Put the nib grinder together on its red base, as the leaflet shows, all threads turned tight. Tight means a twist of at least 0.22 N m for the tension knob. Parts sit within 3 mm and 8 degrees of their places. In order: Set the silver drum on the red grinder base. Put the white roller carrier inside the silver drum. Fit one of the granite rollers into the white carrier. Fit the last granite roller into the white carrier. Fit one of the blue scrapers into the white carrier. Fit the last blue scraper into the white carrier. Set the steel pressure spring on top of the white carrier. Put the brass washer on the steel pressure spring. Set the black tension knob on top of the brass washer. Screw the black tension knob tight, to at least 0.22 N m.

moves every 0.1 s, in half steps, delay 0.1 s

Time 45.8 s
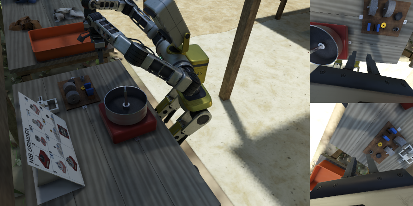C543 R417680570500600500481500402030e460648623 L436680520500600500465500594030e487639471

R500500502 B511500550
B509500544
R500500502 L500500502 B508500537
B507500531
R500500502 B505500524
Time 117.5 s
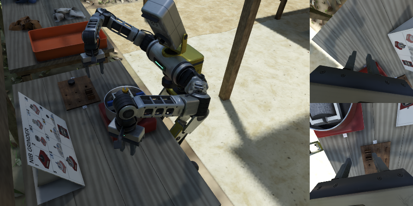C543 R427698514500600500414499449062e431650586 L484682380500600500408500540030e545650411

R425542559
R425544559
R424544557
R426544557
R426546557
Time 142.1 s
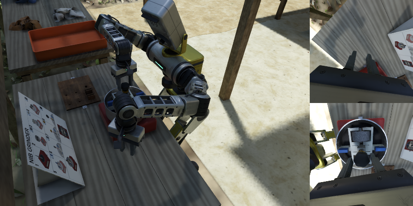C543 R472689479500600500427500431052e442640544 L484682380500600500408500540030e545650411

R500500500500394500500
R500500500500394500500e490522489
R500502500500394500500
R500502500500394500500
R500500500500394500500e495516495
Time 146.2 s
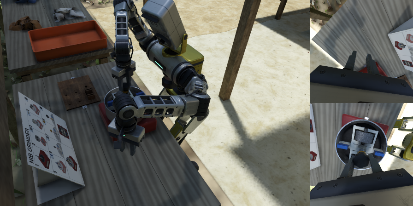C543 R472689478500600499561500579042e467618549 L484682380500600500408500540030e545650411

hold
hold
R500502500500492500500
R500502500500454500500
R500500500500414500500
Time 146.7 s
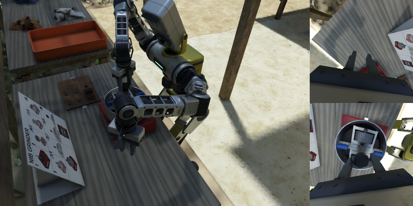C543 R472689478500600500559500581051e466618549 L484682380500600500408500540030e545650411

R500500500500396500500
R500500500500394500500
R500500500500394500500
R500500500500392498500
R500500500500392498500e469528495
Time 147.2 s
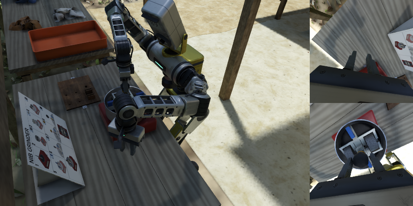C543 R472689479500600500471500596051e455625548 L484682380500600500408500540030e545650411

R500500500500394500500
R500500500500394500500
R500500500500394500500
R500500500500394500500
R500500500500392498500e479528493
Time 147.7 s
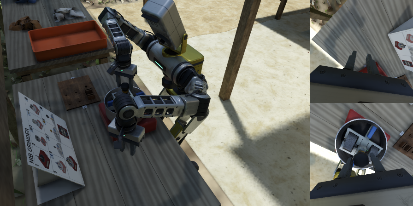C543 R472689479500600501403500525051e447633546 L484682380500600500408500540030e545650411

R500502500500392498500
R500500500498394500500
R500500500498394500500
R500500500500392500500
R500502500502392500500e490524489
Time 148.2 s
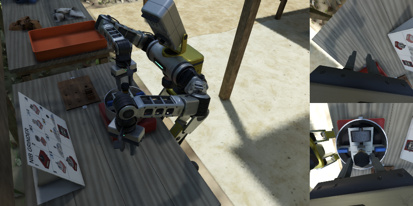C543 R472689479500600500428500431051e441642544 L484682380500600500408500540030e545650411

R502502500500394500500
R502500500500394500500
R500500500500392500500
R500500500500392498500
R500500500500400500500e500502498
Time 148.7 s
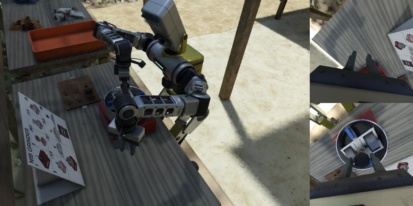C543 R472689478500600500522500402051e438649541 L484682380500600500408500540030e545650411

R500500500500438500500
hold
Re502494502
R498500500500500500485
hold
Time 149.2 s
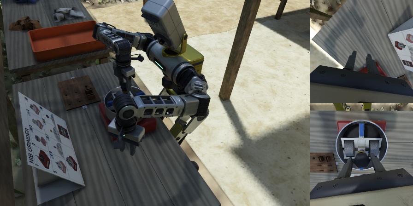C543 R472689478501600500564500423051e438649541 L484682380500600500408500540030e545650411

R500500500
hold
R498500502500508500500
R498500502500546500493
R498500502502586502500
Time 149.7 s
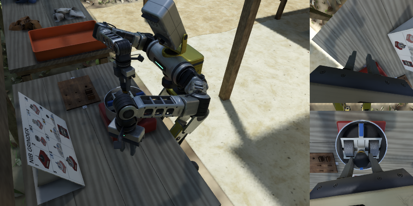C543 R472689478501600500563499422043e438649541 L484682380500600500408500540030e545650411

R498500502502604502500
R498500502502608500500e514468512
R498500502502610500500
R498500502502610502500
R498500502502608502500
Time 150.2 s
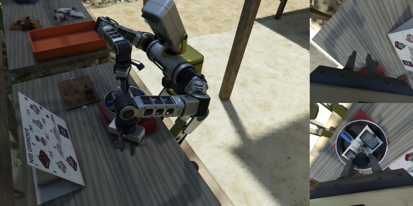C543 R472689478501600499477500403042e441642543 L484682380500600500408500540030e545650411

R498500502502608500500
R499500504502610500500e522466511
R499500504502610500500
R499500504502608500500
R499500504502608500500
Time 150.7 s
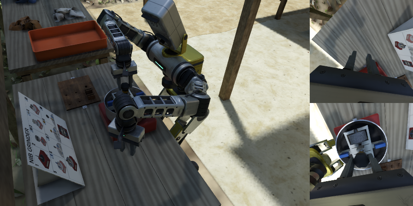C543 R472689478500600499405500469042e446634546 L484682380500600500408500540030e545650411

R501500504502608500500e530466507
R501500504502608500500
R501500504502608500500
R501500504502610498500e537470506
R501500504502610498500
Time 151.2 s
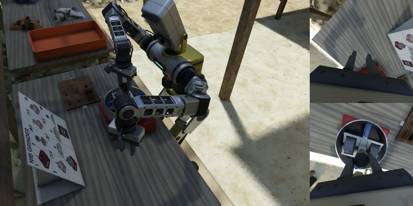C543 R472689478500600499423500564042e454626548 L484682380500600500408500540030e545650411

R501500504502608500500
R501500504502608500500
R501500504502608500500
R500500502502608500500
R500500502502602500500e524488496
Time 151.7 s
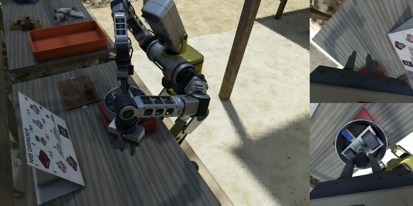C543 R472690478501600499514501599042e464619549 L484682380500600500408500540030e545650411

R500500502502564500500
R500500502502522500500
hold
hold
R500500502502500500510
R500500502502500500509
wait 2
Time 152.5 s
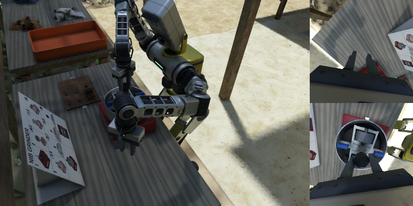C543 R472690478500600499559500581042e468617549 L484682380500600500408500540030e545650411

hold
hold
hold
hold
R500500500500476500500
R500500500500436500500
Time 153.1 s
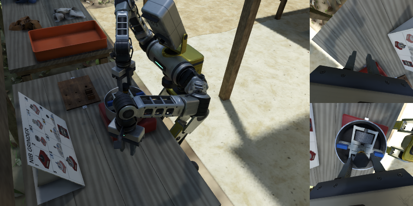C543 R472690479500600500559500581051e468617548 L484682380500600500408500540030e545650411

R500500500500408500500
R500500500500400500500
R500500500500400500500
R500500500500400500500
R500500500500400498500
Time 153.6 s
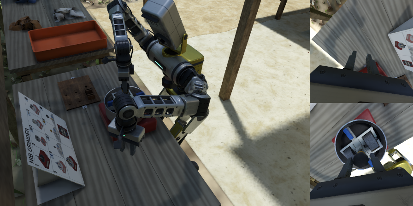C543 R472690479500600500483500599051e458623548 L484682380500600500408500540030e545650411

R500500500500400498500
R500500500500398500500
R500500500498398500500
R500502500500400500500e477526494
R500502500500400500500
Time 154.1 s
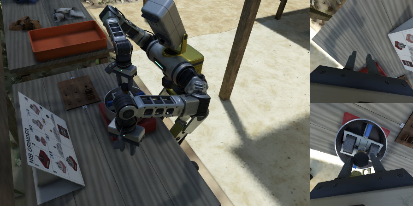C543 R472689479500600500409500542051e448631547 L484682380500600500408500540030e545650411

R502500500500400498500
R500500500500400498500
R500500500500400500500e485524492
R500500500500398500500
R500500500500398500500
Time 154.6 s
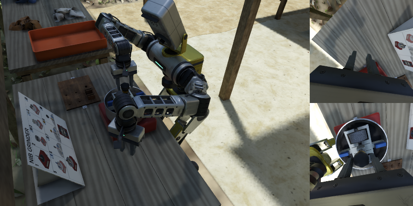C543 R472690479500600500413501450051e443639544 L484682380500600500408500540030e545650411

R500500498500400500500
R500500500500400500500
R500500500500398498500e491522493
R500502500500422498500
R500500500500464500500
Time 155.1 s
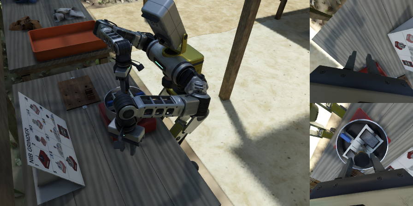C543 R472689479501600500492500400051e439646542 L484682380500600500408500540030e545650411

hold
hold
R500500500500500500485
hold
hold
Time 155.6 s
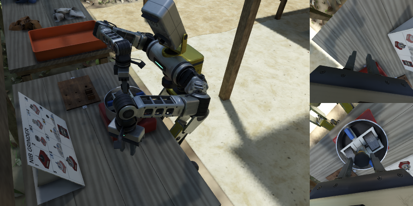C543 R472689478500600500508500400048e439647541 L484682380500600500408500540030e545650411

hold
R500500502500526500500
R500500502500570500493
R500500502500600500504
R500500502502608500500
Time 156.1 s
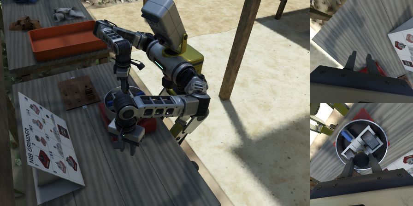C543 R472690478501600500484500401042e439646542 L484682380500600500408500540030e545650411

R500500502502610500500e516468512
R500500502502610500500
R500500502502610500500
R500500502502610500500
R500500502502608500500e524466508
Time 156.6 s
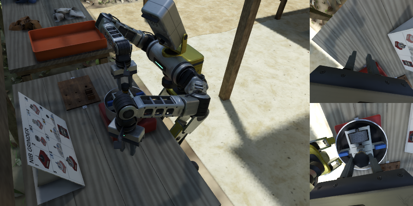C543 R472690478501600499407500463042e443638545 L484682380500600500408500540030e545650411

R500500502502608500500
R500500502502610500500
R500500502502610500500
R500500502502610500500e534468507
R500500502502608500500
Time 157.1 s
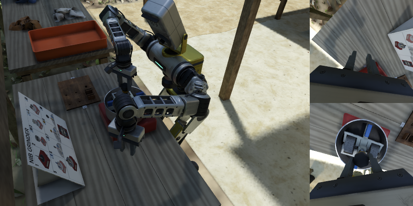C543 R472690478500600500421501561042e450630547 L484682380500600500408500540030e545650411

R500500502502608500500
R500500502502610500500
R500500502502610500500e545468503
R500500502502608502500
R500500502502592502500
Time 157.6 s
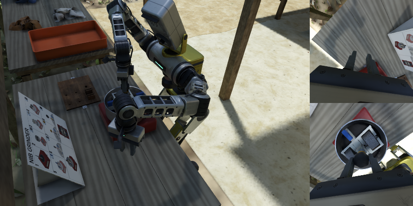C543 R472690478501600499513500599042e460621549 L484682380500600500408500540030e545650411

R498500502502564500500
R498500502502538500500
R500500502502518500500
hold
hold
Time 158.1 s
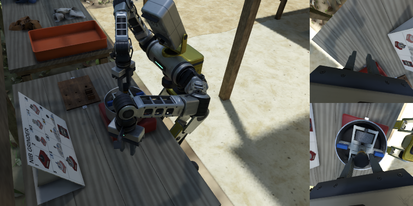C543 R472690478501600500560500580043e466618548 L484682380500600500408500540030e545650411

R500500502500514500490
R500500502500526500500
R500500502500534500500
R500500502502536500500
R500500502502524500500
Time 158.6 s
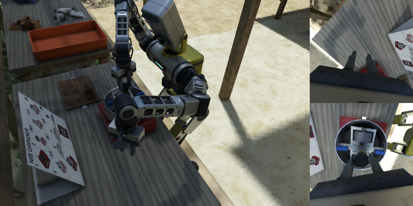C543 R472690478501600499571500570043e468617548 L484682380500600500408500540030e545650411

R500500502
hold
hold
R500500502500512500500
R500500502500524500500
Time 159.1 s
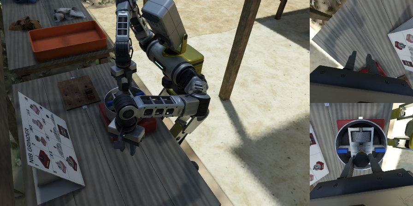C543 R472690478501600500578500563042e470616548 L484682380500600500408500540030e545650411

R500500502502532500500
R502500500502536500500
R502500500500526500500
hold
R500500502
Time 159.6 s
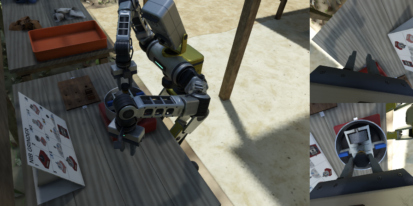C543 R472690478500600500590500544042e473615548 L484682380500600500408500540030e545650411

hold
R500500502502504500520
hold
hold
hold
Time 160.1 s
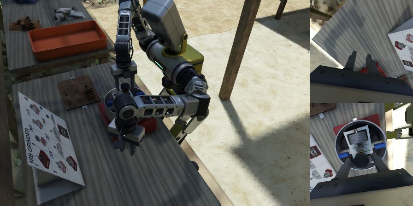C543 R472690479501600500591499542062e473615548 L484682380500600500408500540030e545650411

R500498500
R500482500
R500462500
R497438507
R491422518
R482426537e491490544
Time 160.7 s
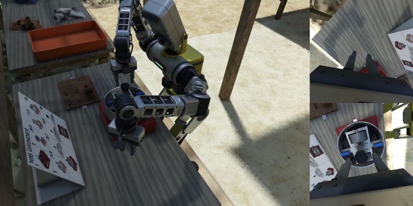C543 R472682479501600500591499541062e474614550 L484682380500600500408500540030e545650411

R476440553e477494557
R478460548
R482476537
R489486522
R494492513e486504512
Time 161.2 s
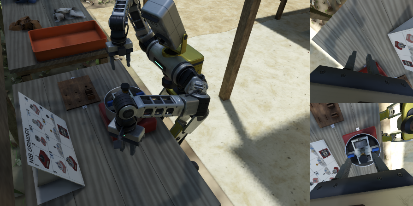C543 R466667490501600500591499541062e471612562 L484682380500600500408500540030e545650411

R497496505e481506505
R498498502e484506503
hold
hold
hold
